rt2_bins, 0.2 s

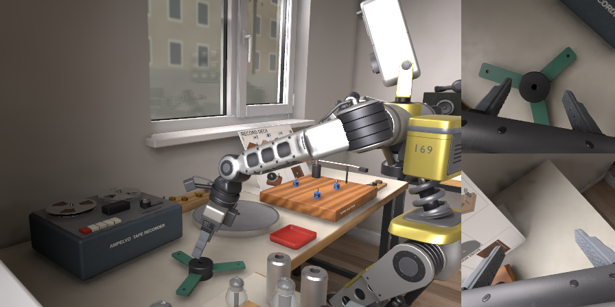R 549 -404 952, 54 -14 -83, -24 -97 0, 110. L 202 611 799, 29 24 -93, 64 -77 0, 80. Base. Camera -435 1052 1172, 76 -62 -19, -63 -77 1

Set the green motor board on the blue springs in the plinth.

0 128 128 128 128 128 128 0 127 130 111 128 128 128 70 128 128 128
